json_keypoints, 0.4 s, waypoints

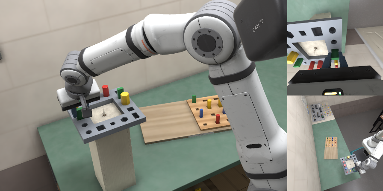R 590 241 1133, 45 -5 -89, 11 99 0, 23. Camera -229 483 1738, 72 -41 -56, -54 -84 -7
{"arm": {"points": [536.2, 247.6, 1239.9, 587.4, 220.1, 1132.7, 592.2, 262.8, 1132.7]}}

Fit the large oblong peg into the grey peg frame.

{"arm": {"points": [537.6, 247.9, 1239.1, 586.9, 212.6, 1131.5, 593.4, 270.3, 1131.3]}}
